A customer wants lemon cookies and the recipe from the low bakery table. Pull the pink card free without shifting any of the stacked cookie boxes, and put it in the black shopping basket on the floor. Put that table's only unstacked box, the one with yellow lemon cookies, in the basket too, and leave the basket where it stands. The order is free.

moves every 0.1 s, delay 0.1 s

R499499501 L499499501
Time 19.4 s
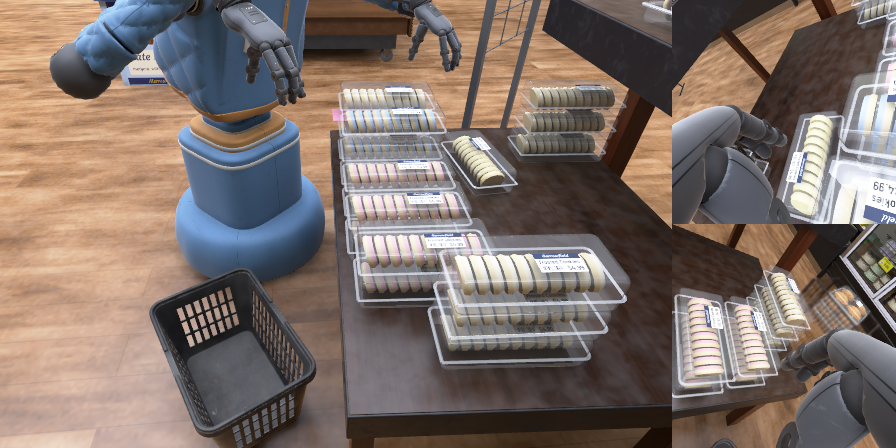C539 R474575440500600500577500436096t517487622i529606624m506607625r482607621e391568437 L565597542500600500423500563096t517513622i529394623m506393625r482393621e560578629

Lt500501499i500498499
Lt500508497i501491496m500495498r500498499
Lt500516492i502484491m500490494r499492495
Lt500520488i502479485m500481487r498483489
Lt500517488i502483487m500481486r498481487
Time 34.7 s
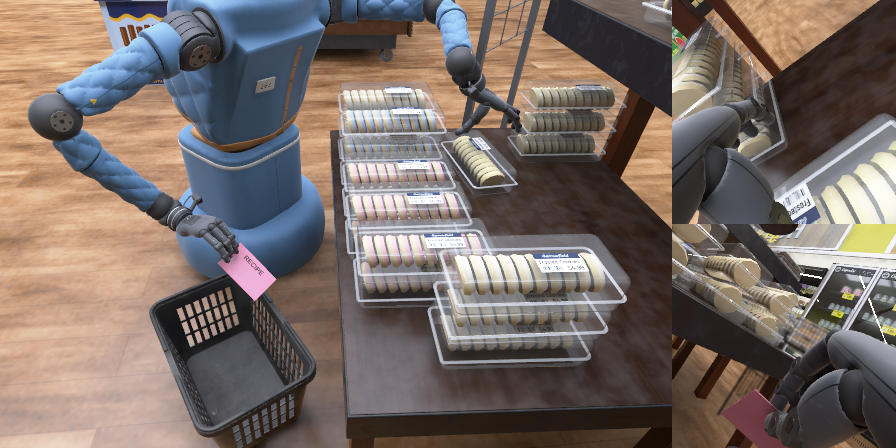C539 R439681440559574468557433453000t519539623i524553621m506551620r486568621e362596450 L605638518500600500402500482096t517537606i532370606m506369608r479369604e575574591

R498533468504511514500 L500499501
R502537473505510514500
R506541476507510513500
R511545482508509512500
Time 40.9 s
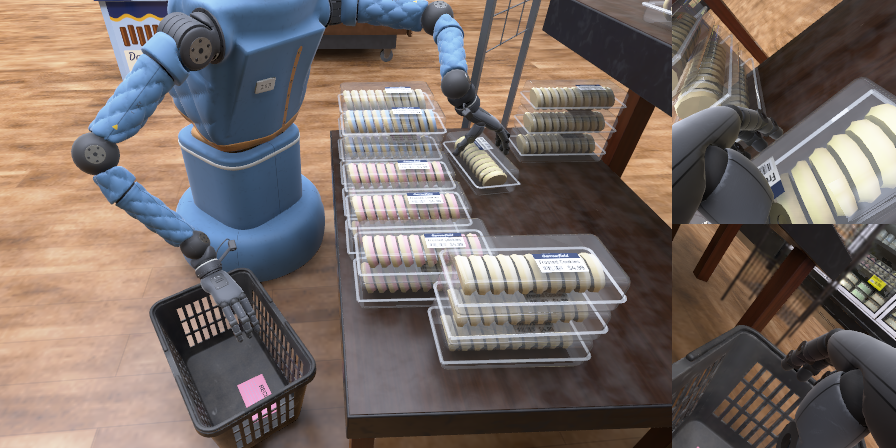C539 R444718420520595475561468427096t517487622i529606623m506607624r482607621e371620457 L604652517500600500401500483096t517526616i530386618m506386620r481387618e575581589

R504491500499498498500 Lt499487505i499517505r501507502
R512479500499495495500
R518467499498492493500 Lt499485506i499518506m500505501
R523458499498489490500 L500498501i499519506
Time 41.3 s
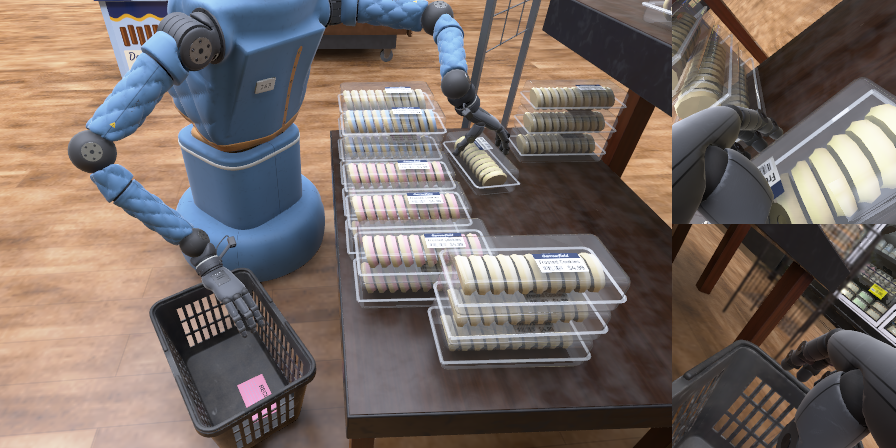C539 R448712420526593475563464431096t517487622i529606623m506607624r482607621e370618456 L604652517500600500401500483096t516526616i530387618m506386620r481387618e575581589

R525454500498488489500 L500496501t499484506i499520506r500508503
R525453501498489489500 L500494501i499521506m500505501
R525452502498489489500 L500491501
R524452503498490488500 L500488500500500500500
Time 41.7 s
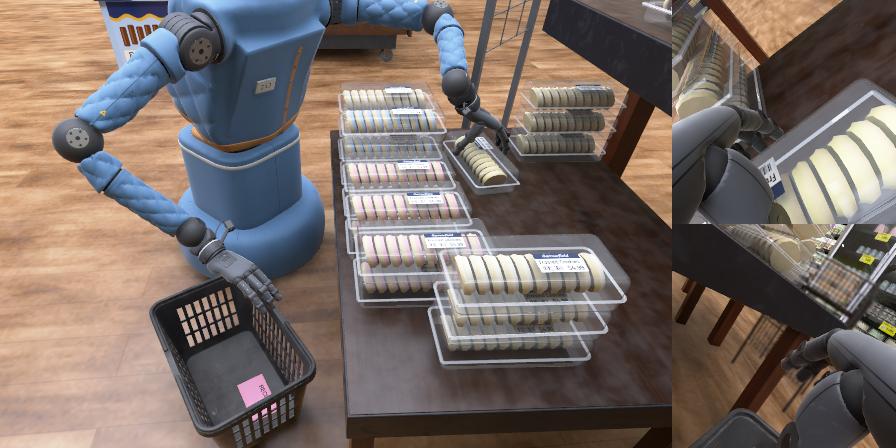C539 R461690421546586479567450445096t517487622i529606623m506607624r482607621e368606449 L605651518500600500401500483096t516526616i530387619m506387620r481387618e575581590

R523452503498490488500 L499485500t499483507i499522506m500506501r500509503
R522452504498490489500 L499479501e500490499
R522451505498490489500 L500471501e501485500
R522451505499490488500 L500462501e501483501
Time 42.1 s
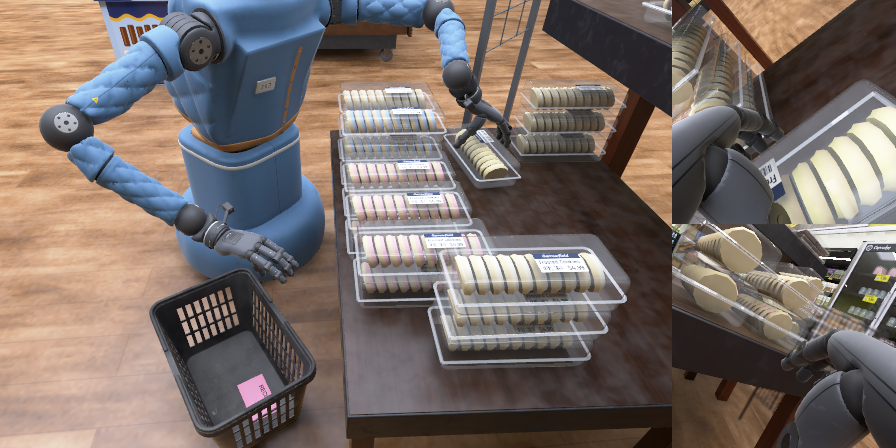C539 R471669422563576484565438456096t517487622i529606623m506607624r482607621e368597445 L604643517500600500401500483096t516528615i530389620m506388620r482389619e575576591

R522452506499490488500 L500457501e500482501
R522451507498491488500 L500452500e499480500
R522452507498491488500 L499451500e498480499
R524454508498490488500 L499452500e498481499
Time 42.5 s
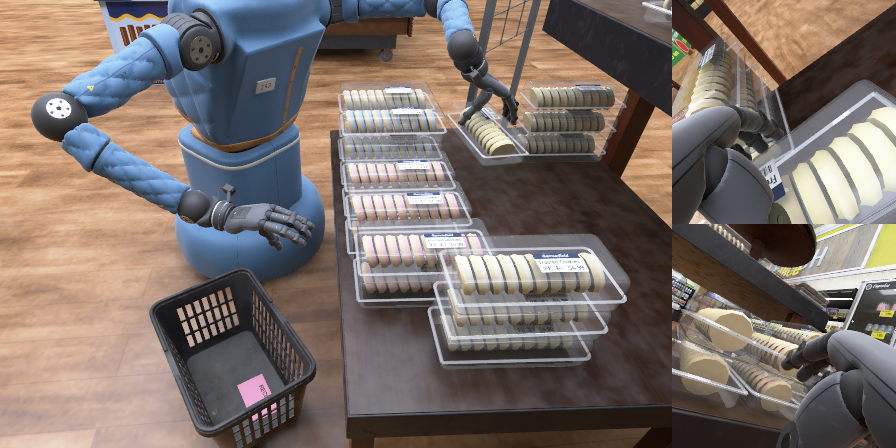C539 R480651425575565492559428465096t517487622i529606623m506607624r482607621e368592443 L604626517500600500401500483096t516528615i530389620m506388620r482389619e575569592

R524454509498490487500 L500452501e497480498
R525455510498490487500 L500453501e497482497
R527455511497490487500 L500451501e496481496
R528457512498490488500 L500452500e495481495
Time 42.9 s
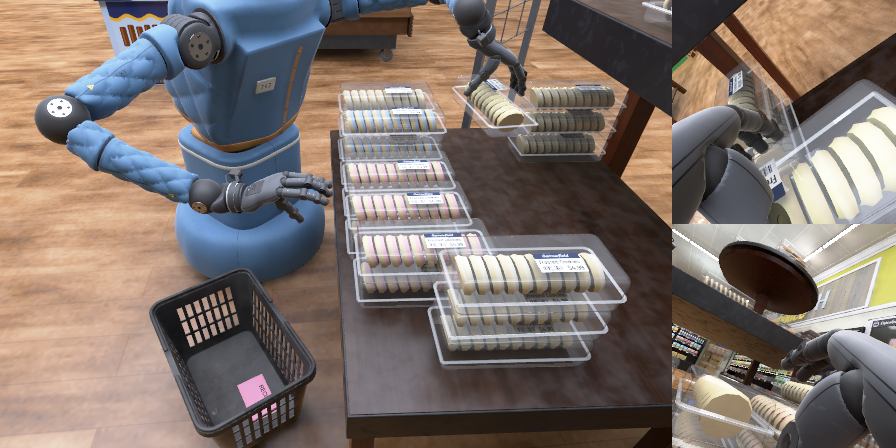C539 R492631429586550503549416476096t517487622i529606623m506607624r482607621e370593442 L604606517500600500401500483096t516528615i530389620m506388620r482389619e574560593

R530458513498489488500 L497453497e494482491
R532461514497489488500 L492458493500501500500e493483487
R535464515498489488500 L487465488500502500500e492484483
R537466516498488489500 L484471483500502500500e491487479
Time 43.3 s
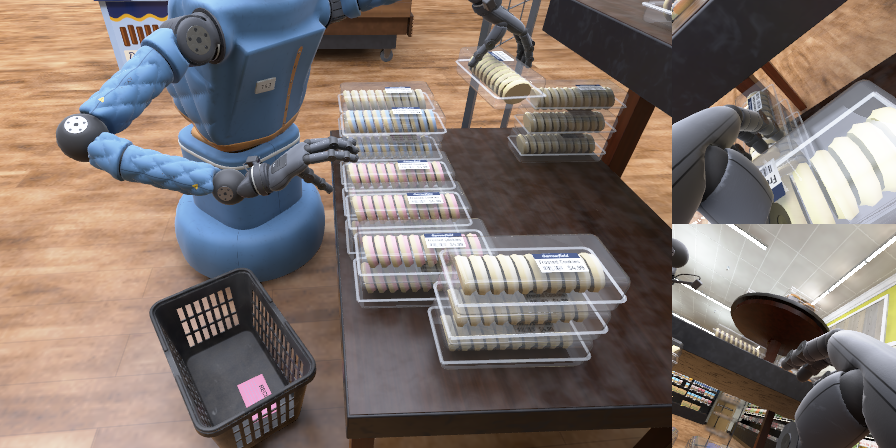C539 R508612436593533518535407487096t517487622i529606623m506607624r482607621e382604439 L602587514500600500401500485096t516528615i530389620m506388620r482389619e571550589

R539469518497488490500 L484479484500502500500e492491480
R541472519497489491500 L488485488e494495485
R543474520498489491500 L492490493500501500500e496498489
R544476521498489492500 Le498500494
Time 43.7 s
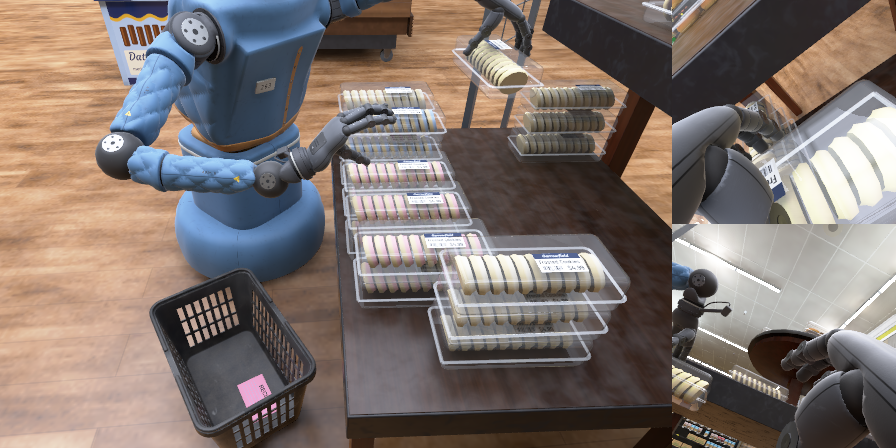C539 R526599444592520533523403496096t517487622i529606623m506607624r482607621e402610435 L597580508500600500401500487096t516528615i530389620m506388620r482389619e568547583

R544479522498490492500 Lt500481508i499520505m500504501r499508503
R544482523498490493500 Li499520505r499508503
R545485524498491494500 Li499520505r499508503
R545486525498492494500 Li499519505r499506502
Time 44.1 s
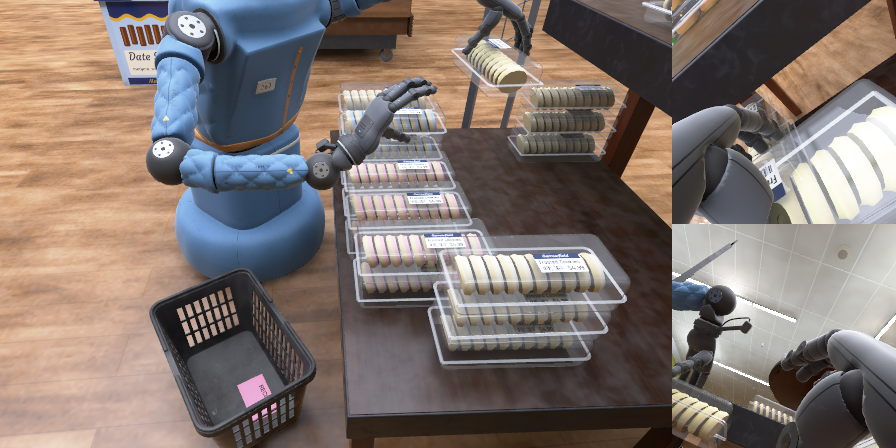C539 R546592455588512547513401501096t517487622i529606623m506607624r482607621e427610435 L597580508500600500401500487096t516528615i530389620m506389621r482389619e568547583

R544490527499492494500 Li499519505r499505502
R544493528500492494500 Li499519505r499505502
R541495528501494495500 Li499519505r499505502
R535496526502495496500 Li499519505r499505501
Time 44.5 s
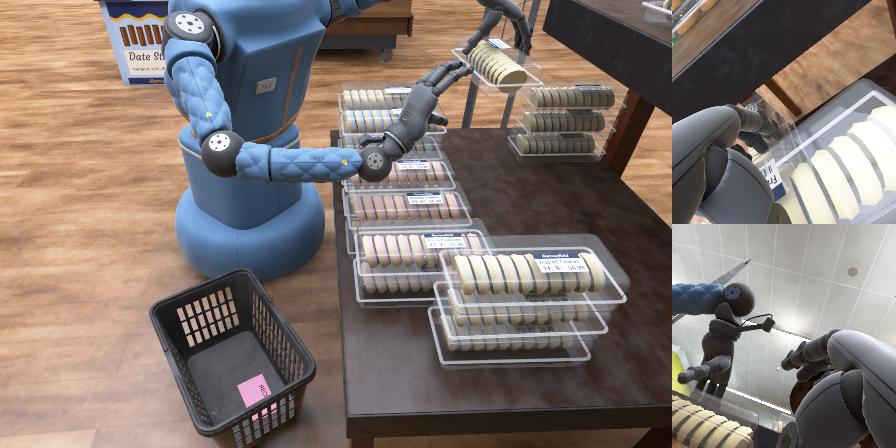C539 R565589467582504557504400502096t517487622i529606623m506607624r482607621e452609443 L597580508500600500401500487096t516528615i530389620m506389621r482389619e568547583

R527498521502496497500 Li499519505r499504501
R520499516501497498500 Li499519505r499505501
R512499510 Li499519505r499507502
R504498504501500499500 Li499519505r499507502
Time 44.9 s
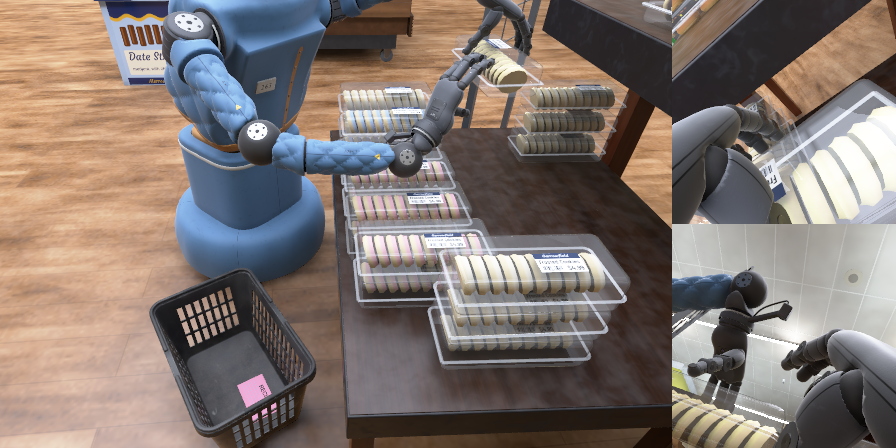C539 R575589474579501561500400501096t517487622i529606623m506607624r482607621e463608450 L597580508500600500401500487096t516528615i530389620m506389621r482389619e568547583

Lt500481508i499519505r499508502
Li499519505r499508502
Li499519505r499508502
Li499519505r499508503
Li499519505r499507502
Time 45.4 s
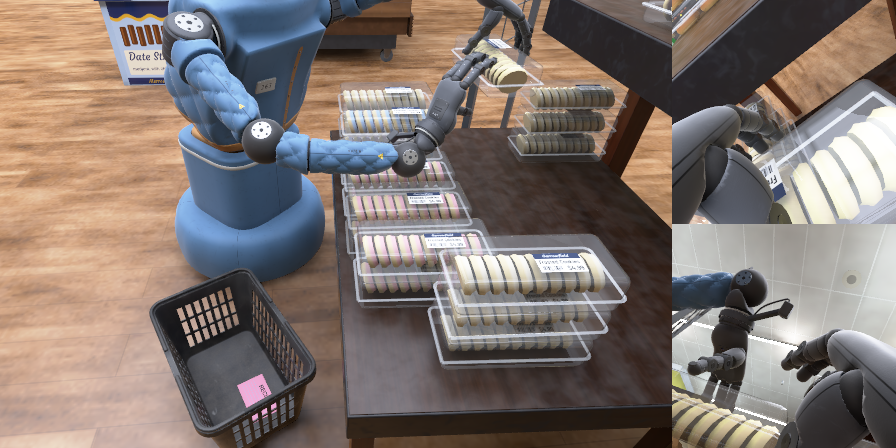C539 R575588474579500561500400500096t517487622i529606623m506607624r482607621e465608451 L597580508500600500401500487096t517528615i530389620m506389621r482390619e568547583

R497498501 Li499519505r499508503
Li499519505r499507502
R498498500 Li499519505r499507502
Li499519505r499506502
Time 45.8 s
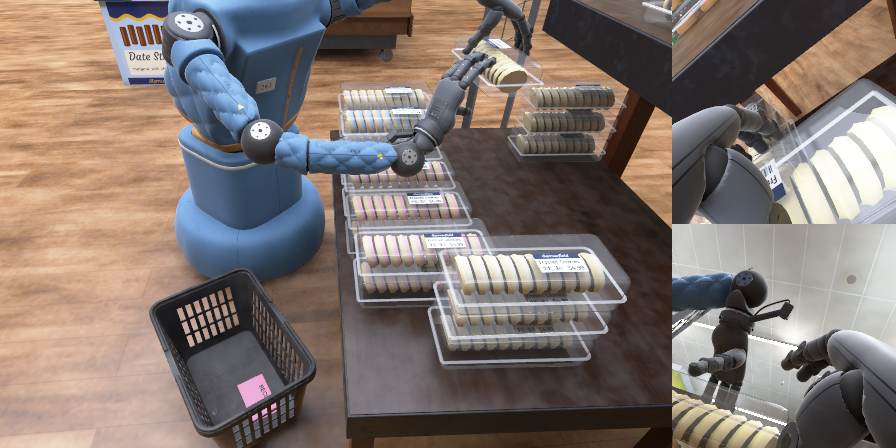C539 R575588474579500561500400500096t517487622i529606623m506607624r482607621e464608451 L597580508500600500401500487096t517528615i530389620m506389621r482389619e568547583

Li499519505r499506502
R500498502 Li499519505r499506502
R507497506499500501500 Li499519505r499506502
R515495511 Li500519505r499506502
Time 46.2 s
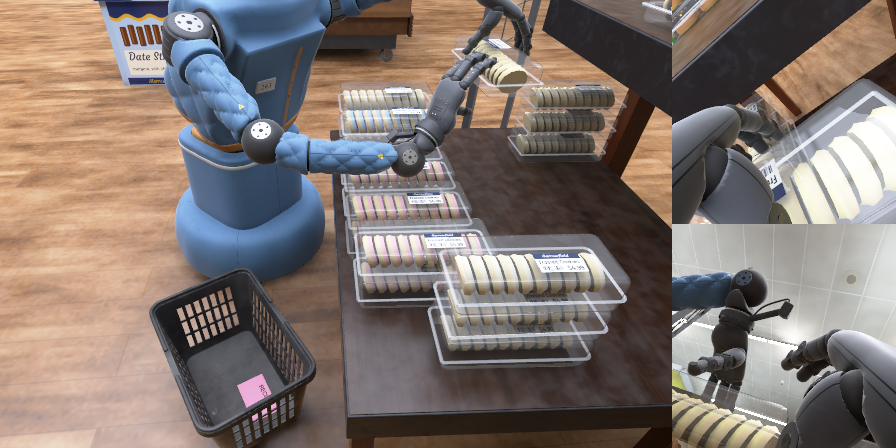C539 R576588475579500561500400500096t517487622i529606623m506607624r482607621e465608452 L597580508500600500401500487096t517528615i530389620m506389621r482389619e568547583

R518494515 Li500519505r499506502
R518496515500500501500 Li500519505r499506502
R516497513 Li500519505r498506502
R514498512 Li500519505r498506502
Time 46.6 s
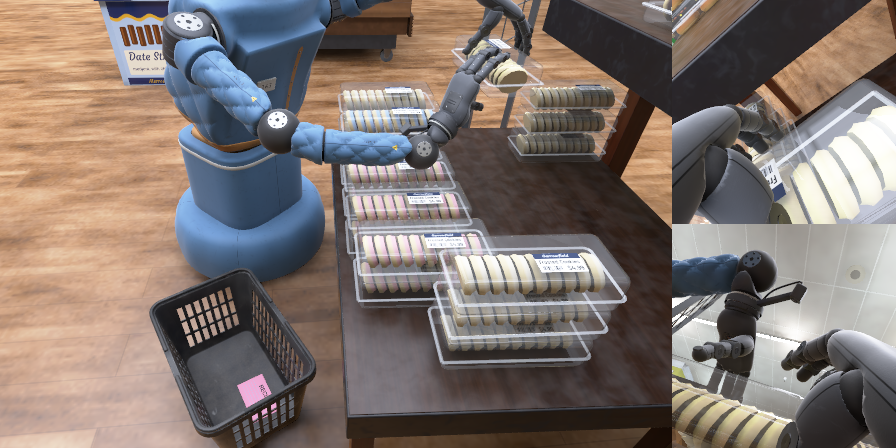C539 R584587480579501561502400500096t517487622i529606623m506607624r482607621e472605457 L597581508500600500401500487096t517528615i530389620m506389621r482389619e568547583

R511499511 Li500518505r498506502
R508498509 Li500518505r498506502
R503497505 Li500518505r498506502
Li500519505r498506502
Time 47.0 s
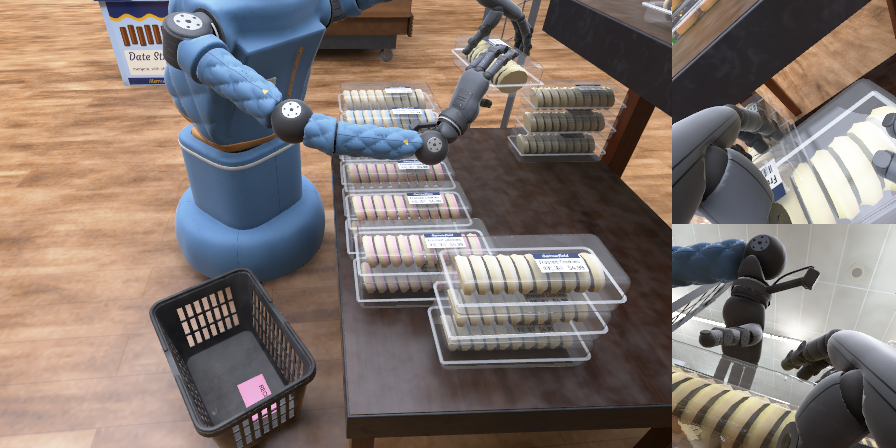C539 R589587484579501561502400500096t517487622i529606623m506607624r482607621e478603463 L597581508500600500401500487096t517528615i530389620m506389621r482389619e568547583

R498498501 Li500519505r498506502
Li500519505r498506502
Li500518505r498506502
Li500518505r498506502
Li500518505r498506502
R496498501 Li500518505r498506502
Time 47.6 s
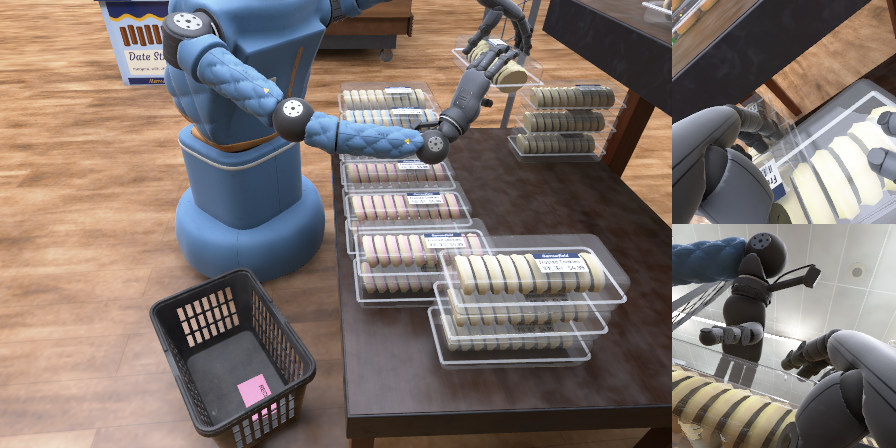C539 R590587484579502561502400500096t517487622i529606623m506607624r482607621e479602464 L597580508500600500401500487096t517528615i530389620m506389621r482389619e568547583

Li500518505r498507502
Li500518505r498507502
Li500518505r498507502
Li500518505r498507502
Li500518505r498507502
Rt500505501i499490501m500495500r500495500 Li500518505r498507502
Li500518505r498507502
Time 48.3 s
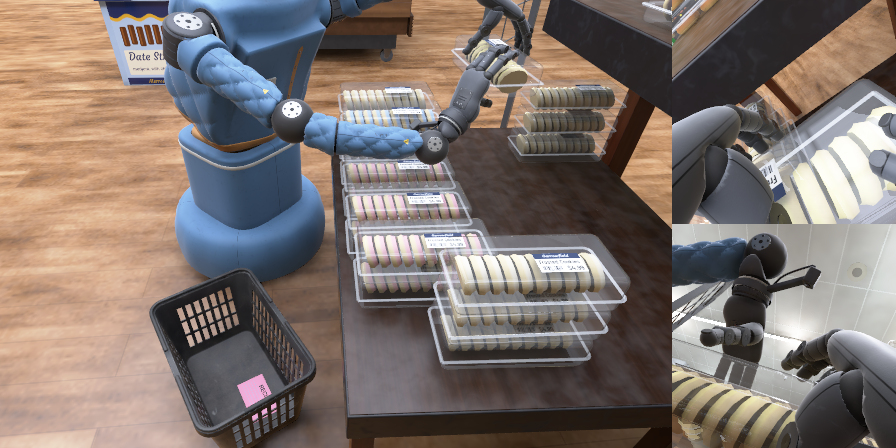C539 R589588484579502561502400500096t517487622i529606623m506607624r482607621e479603464 L597580508500600500401500487096t517528615i530389620m506389621r482389619e568547583

Rt500503501i499492501m500495500 Li500518505r498507502
Rt500506500i499493500m500495500r500497499 Li500518505r498507502
Rt500507500i499494500m500495500r500496499 Li500518505r498507502
Rt500506500i499494500m500495500r500496500 Li500518505r498507502
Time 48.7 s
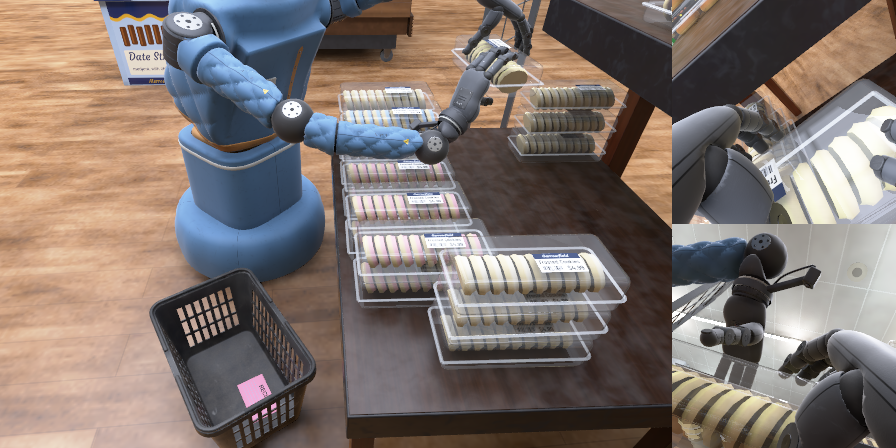C539 R589587484579502561502400500086t517494623i528593625m506600624r483601621e479603464 L597580508500600500401500487096t517528615i530389620m506389621r482389619e568547583

Rt500506500i499494500m500495500r500495500 Li500518505r498507502
Rt500507500i499494500m500495500r501494500 Li500518505r498507502
Ri499494500m500495500 Li500518505r498507502
Rt500501500i500500501m500495500r500495500 Li500518505r498507502
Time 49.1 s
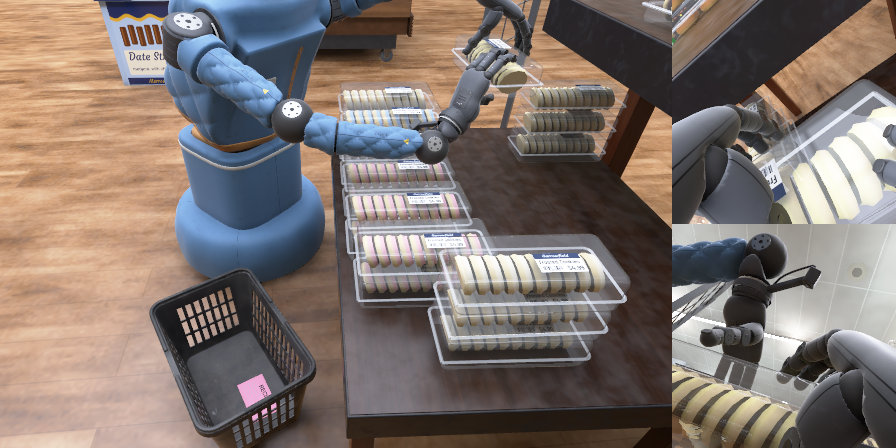C539 R589587484579502561502400500072t517502623i527588624m506593624r483594621e479603464 L597581508500600500401500487096t517528615i530389620m506389621r482389619e568547583

Rm500495500r500495500 Li500518505r498507502
Rm500495500r501495500 Li500518505m500504501r498507502
Ri500501499m500495500r500495500 Li500518505r498507502
Ri500502499m500495500r500495500 Li500518505r498507502
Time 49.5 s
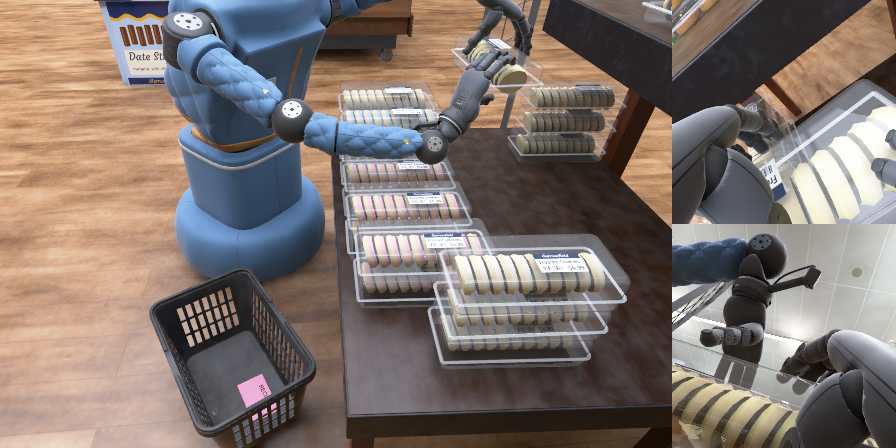C539 R589587484579501561502400500071t517501623i527589625m506589624r484589621e479603464 L597581508500600500401500487096t517528615i530389620m506389621r482389619e568547583

Rt500513501i500497500m500498500 Li500518505r498507502
Rt501525500i499490501m500496500 Li500518505r498507502
Rt501534497i499484500m500493499r500496500 Li500518505r498507502
Rt502531497i499486500m500491499 Li500518505r498507502
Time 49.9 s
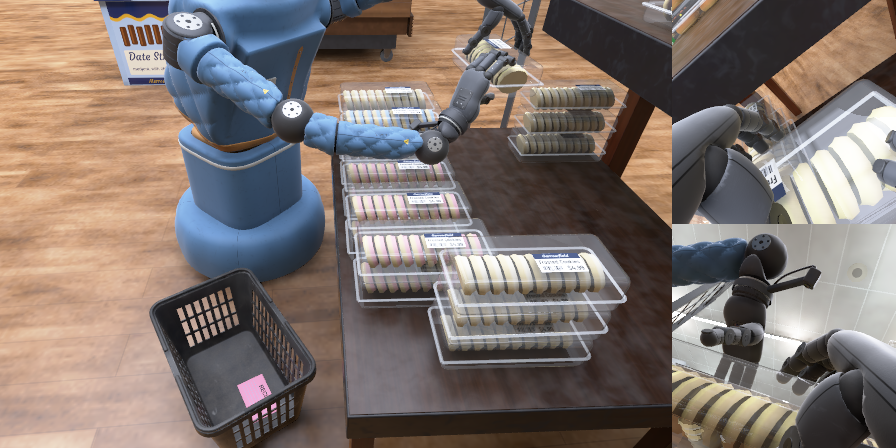C539 R589588484579501561501400501067t517505624i527588625m506589625r484588621e479603464 L597580508500600500401500487096t517528615i530389620m506389621r482389619e568547583

Ri499485500m500489499 Li500518505r498507502
Li500518505r498507502
Li500518505r498507502
Ri499485499 Li500518505r498507502
Li500518505m500505501r498507502
Li500518505r498507502
Li500518505r498507502
R498497502 Li500518505r498507502
Li500518505r498507502
Li500518505r498507502
Li500518505r497507502
Li500518505r497507502
L498498500t500486506i500513504m500503501r498506502
Lt500495502i500504501m500501500r499502501
Lt500501500i500499500m500500499r500499500
L499498500t500503498i500500499m500499499r500500499
Lt500504497i500500499m500499499r500500499
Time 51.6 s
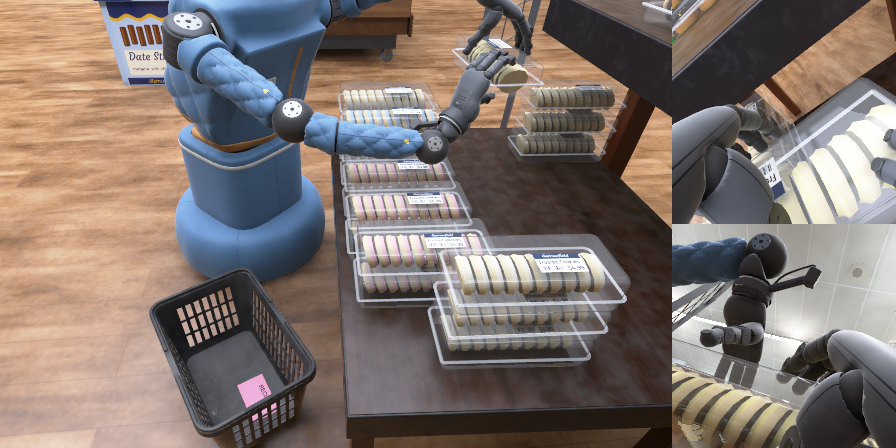C539 R589587484579502561501400501066t516505624i527588625m506588625r484588621e479603464 L597580508499600500401499487096t517528615i530385618m506386620r481387618e568547583

Lt500503495i500500499m500498498r500499499
Lt500504495i501492495m500493495r499493495
Li501489493m500489493r499489492
Lt500501499m500490494r499492493
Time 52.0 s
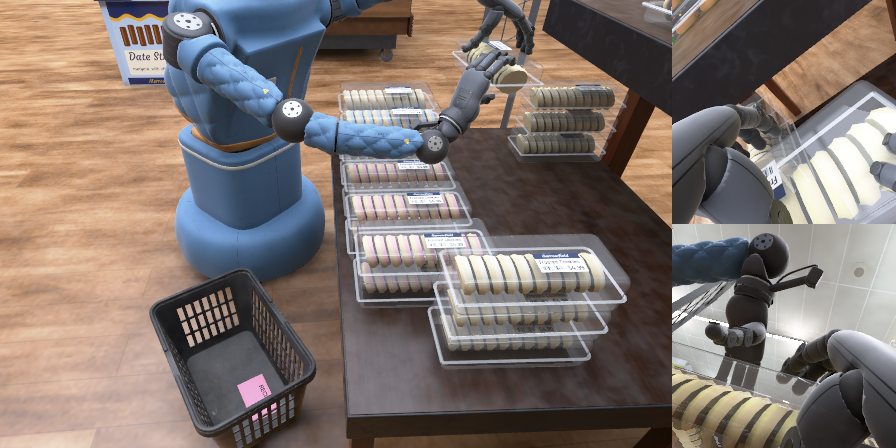C539 R589588485579502561502400501066t515505624i527587625m506588625r484588621e479602464 L597580508500600500401500487096t516534609i531380614m506380615r481381614e568547583

Rt505530497m500490499 Lr499492494
L499496500m500497498
L499485500r500497498e495491496
L498473501e492481495
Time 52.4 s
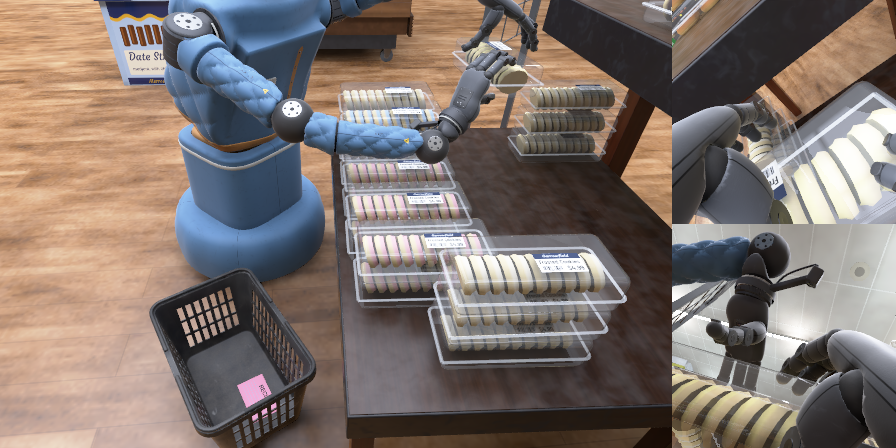C539 R590588485579503561502400502066t516505624i527587625m506588625r484588621e479602464 L597578508500600500401500487096t516533609i531375611m506374612r480374608e568545582

L498467501t500499500e489480493
R496496499 L499468500
R491493495499499499500 L499473500
R484489488496498497500 L498480501
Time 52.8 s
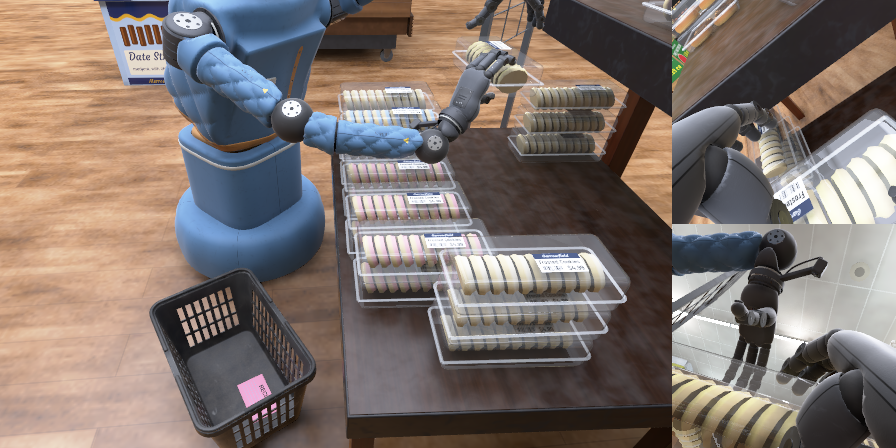C539 R589587484579503561502400502066t516505624i527587625m506588625r484588621e479602464 L597566508500600500401500487096t517532609i531375610m506374611r480374608e564538581

R475482480492497496500 L498488501
R467476473489496495500e484482471
R463472469488495494500e482477471
R462473469488495494500e483477476
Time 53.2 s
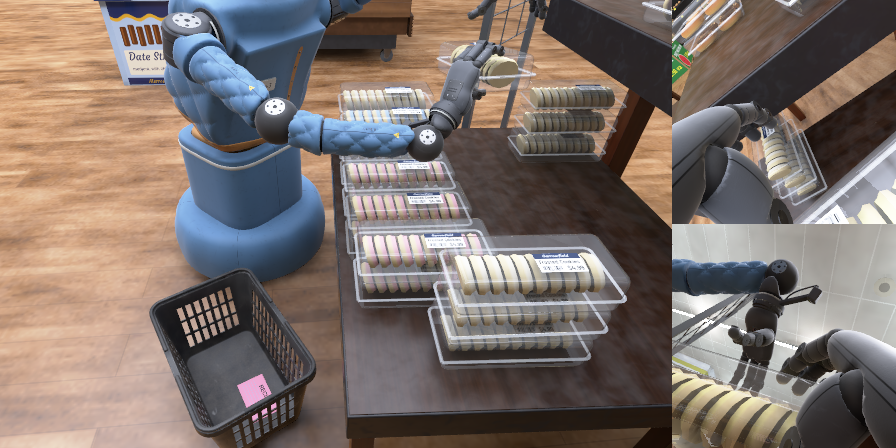C539 R578580474576507564495402517066t516505624i527587625m506588625r484588621e472598453 L597563508500600500401500487096t517532609i531375610m506374611r480374608e563536581

R461474470488495495500
R459474470487495495500
R458476470487496496500
R458477471487497497500
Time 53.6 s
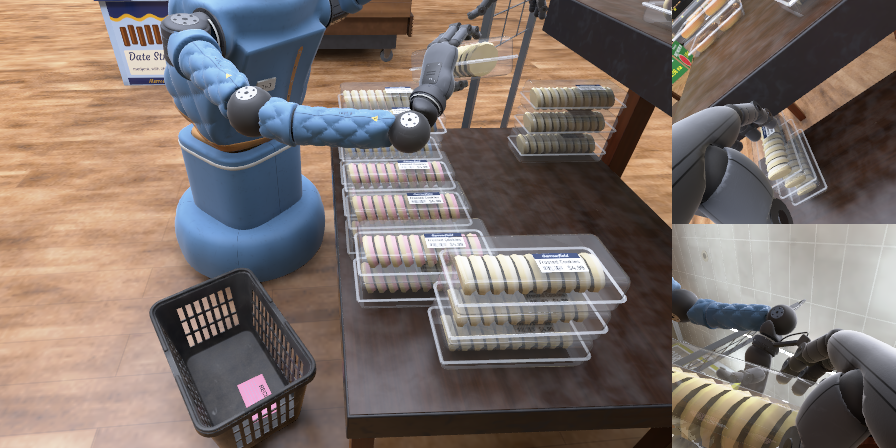C539 R559569459572517567486409538066t517505624i527587625m506588625r484588621e459585439 L597563508500600500401500487096t517532609i531375610m506374611r480374608e563536581

R457478473487497498500
R456479474487497498500
R455482475487497499500
R453484476487498499500
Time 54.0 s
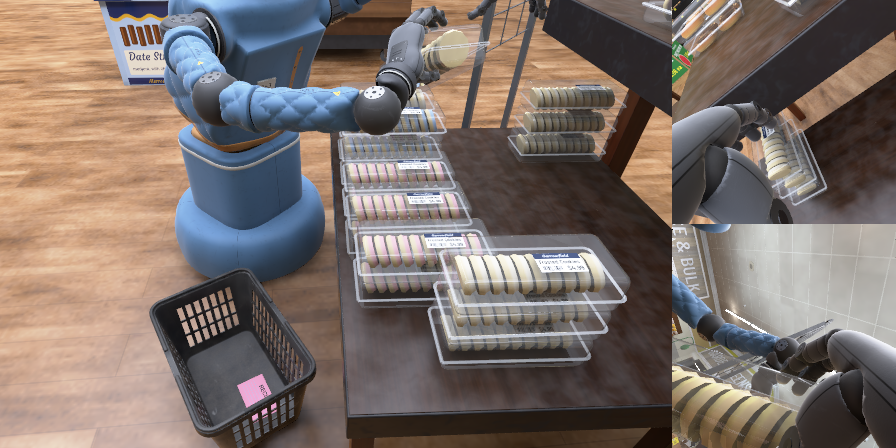C539 R543562448570528565482418554066t517505624i527587625m506588625r484588621e450578433 L597563508500600500401500487096t517532609i531375610m506374611r480374608e563536581

R451487479486498500500
R450490481485497500500
R450495483485496501500e474484495
R450500486485496502500
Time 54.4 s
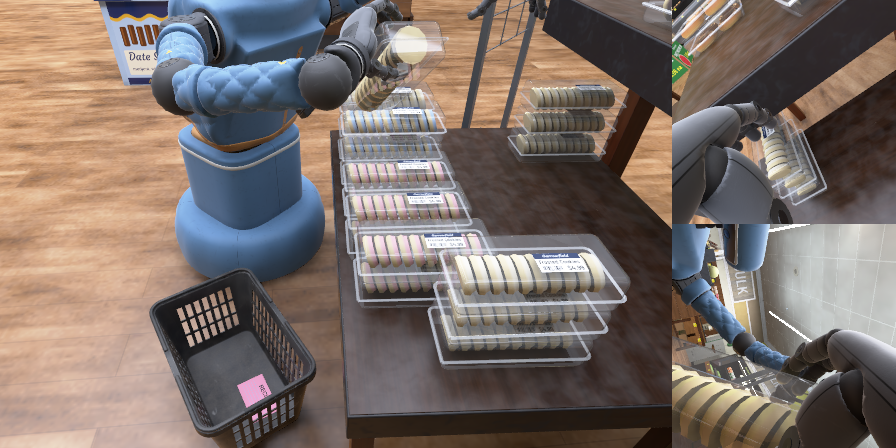C539 R519559437568544559479435573066t517505624i527587625m506588625r484588621e432568428 L596563508500600500401500487096t517532609i531375610m506374611r480374608e563536581

R449506489484495503500
R450512492484494504500
R454518495484493504500
R457523498484492504500
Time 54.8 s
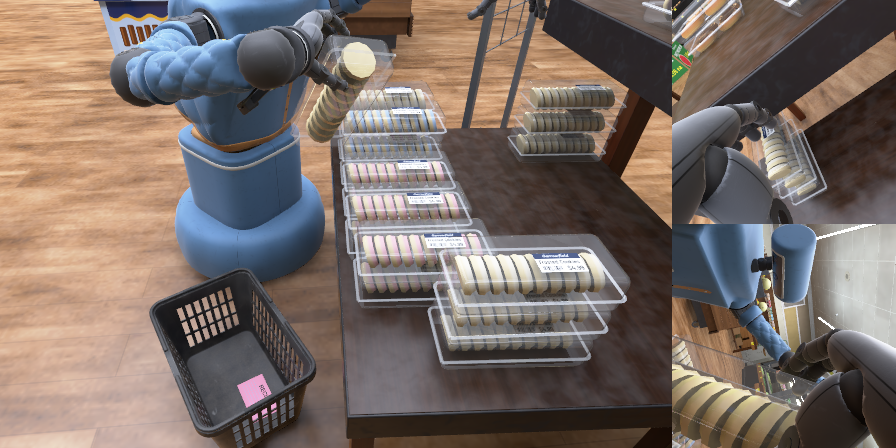C539 R500564432562559552476451584066t518505624i527588625m506588625r484587621e421566426 L596563508500600500401500487096t517532609i531375610m506374611r480374608e563536581

R462529500485490504500
R466534501485489503500
R470537503486489503500
R473539503486488503500
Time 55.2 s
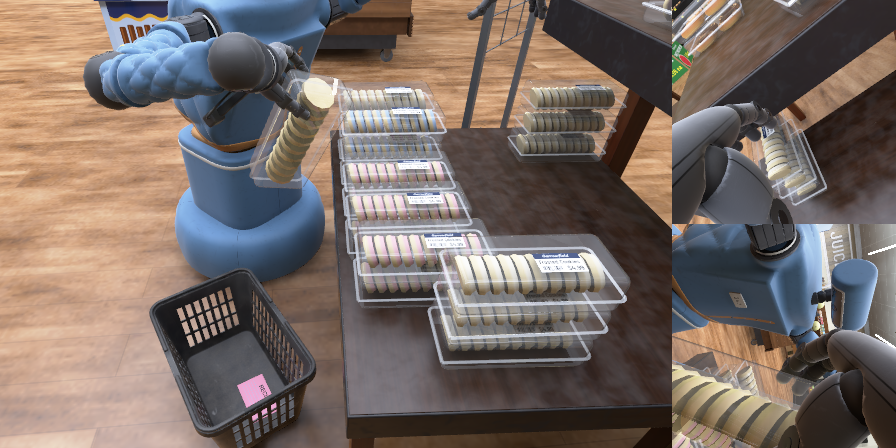C539 R482581432551575543464473589066t518505624i527588625m506588625r484587621e407568426 L596563508500600500401500487096t517532609i531375610m506374611r480374608e563536580

R476541504487487502500e489506501
R478542504488486502500t501530497r500495500
R479542504488486502500
R480542504489485502500
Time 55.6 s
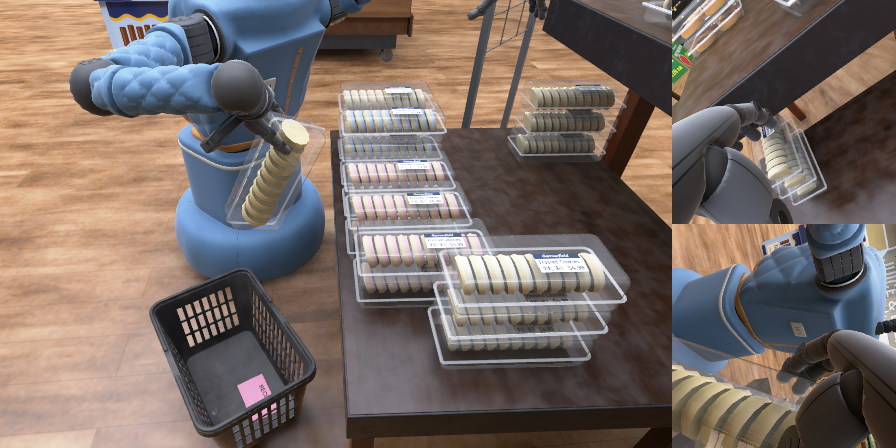C539 R472601432540584537446489584066t518505624i527588625m506588625r484587621e401571427 L596563508500600500401500487096t517532609i531375610m506374611r480374608e563537580

R481542503489485502500
R483543503490484503500t500530497i499486500r500495500
R483543503491484503500
R483542502491484502500e501508500
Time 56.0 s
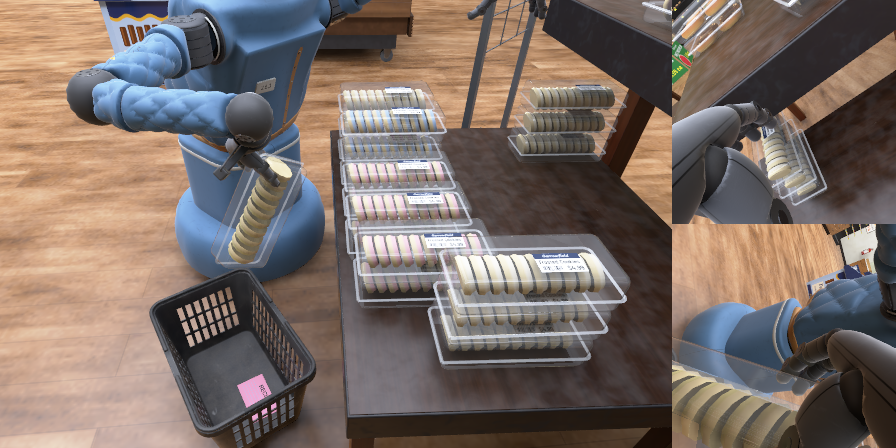C539 R464622433529590533428498569066t518505624i527588625m506588625r484588621e399576427 L596563508500600500401500487096t517532609i531375610m506374611r480374608e563537580

R483541501491484502500e501507500
R483541501492483502500e503509500
R483541500492483502500e503511500
R483541500492483502500e504511500
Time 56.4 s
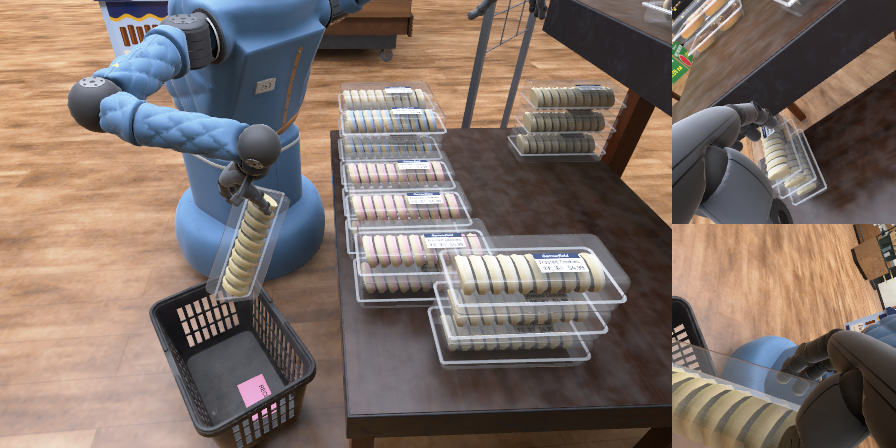C539 R457639433521594529414503551066t518505624i527588625m506588625r484588621e398579428 L596563508500600500401500487096t517532609i531375610m506374611r480374608e563536580

R482541499493483502500e504511500
R482540499494482501500
R481539498494482501500
R481539497493483502500
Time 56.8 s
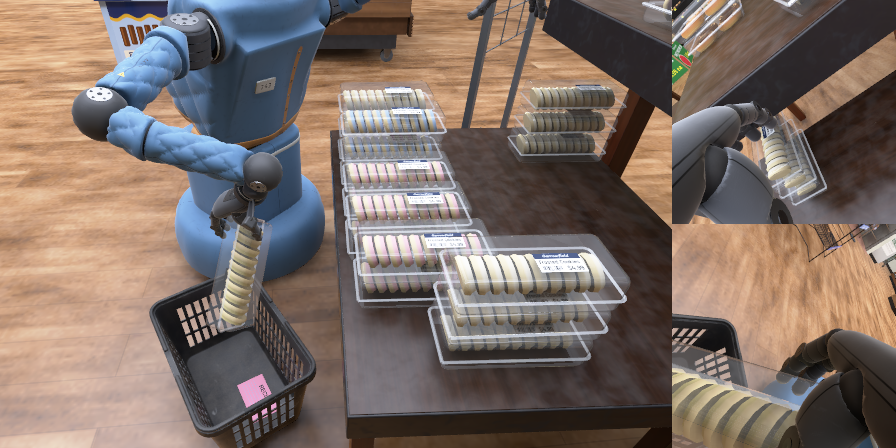C539 R448661432511597523403506523066t517505624i527588625m506588625r484588621e398584428 L596563508500600500401500487096t517532609i531375610m506374611r480374608e563536580

R480539496493483502500
R479539495494482501500t500530496i499485499m500490498
R479538494494482501500
R478537493494482501500
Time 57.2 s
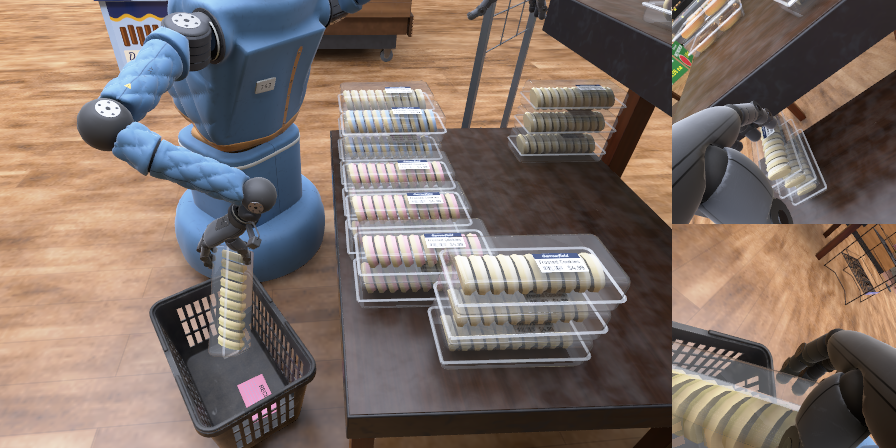C539 R440677429504598518400505499066t517505624i527588625m506588625r484588621e398589429 L596563508500600500401500487096t517532609i531375610m506374611r480374608e563536580

R476537492494482501500e504510501
R475537492494483501500e503511502
R477539491494484501500e504516503
R478543492495485501500e508520504
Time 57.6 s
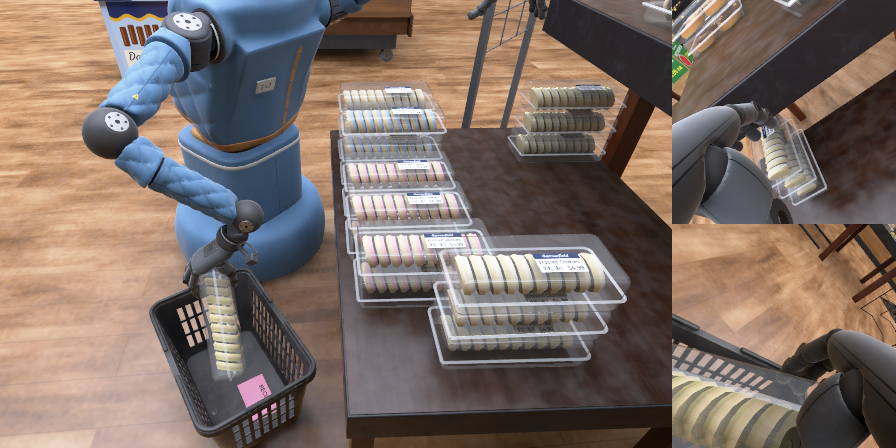C539 R428697425498599510405502469066t516505623i527588625m506588625r484588621e398595430 L596563508500600500401500487096t517532609i531375610m506374611r480374608e563536580

R484547494496489500500e515525504 L500499501
R490548497497494500500
R495546500498497500500
R497542503
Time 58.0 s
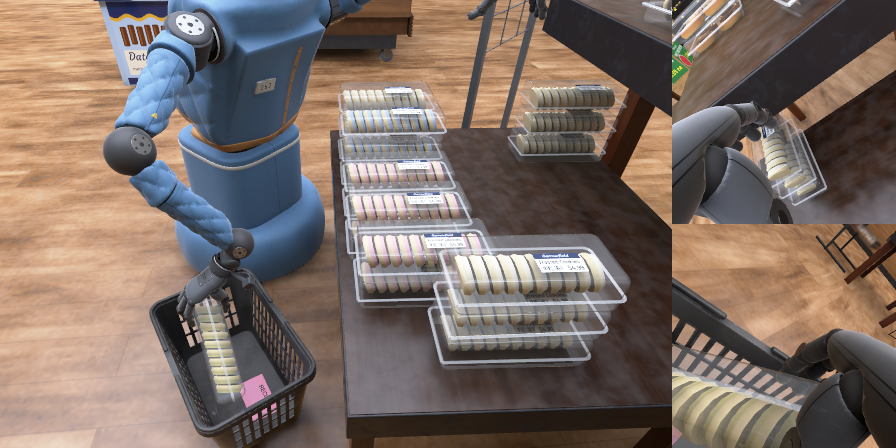C539 R423720423497600507409500458066t516505623i527588625m506588624r484588621e405607433 L597563508500600500401500487096t517532609i531375610m506374611r480374608e563536580

R497534508
R495526512
R494521513495501498500
R494520513490500496500
